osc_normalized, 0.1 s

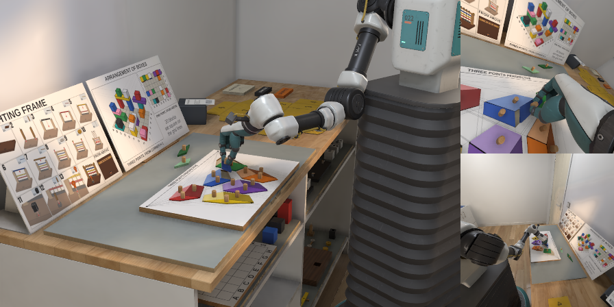R 539 -270 940, 10 -16 -98, -6 -99 16, 1, tips 15 36 124, 16 58 125, 6 45 63, -10 43 56, -22 42 51. Base. Camera 1580 1028 1567, -59 -73 -34, -78 63 0

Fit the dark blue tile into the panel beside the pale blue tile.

[0.000, -0.001, -0.010, -0.001, 0.001, 0.024, 1.00, 0.000, 0.000, 0.000, 0.000, 0.000, 0.000, 0.000, 0.000, 0.000, 0.000, 0.000, 0.000, 0.000, 0.000, 0.000, 0.000, 0.000, 0.000]
